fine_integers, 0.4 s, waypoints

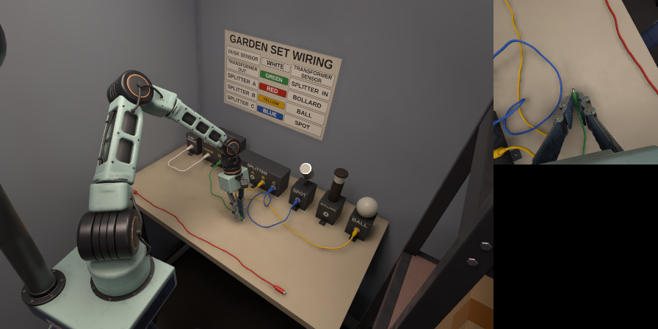R 474 -119 24, -9 -24 -97, -93 36 0, 13. Base. Camera -257 -420 857, 74 29 -60, 40 -91 6
47390,-11911,2397,16447,-24107,2154,1283,0,0,0

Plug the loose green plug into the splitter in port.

48081,-11325,6144,18776,-22514,2429,0,-6,1,2
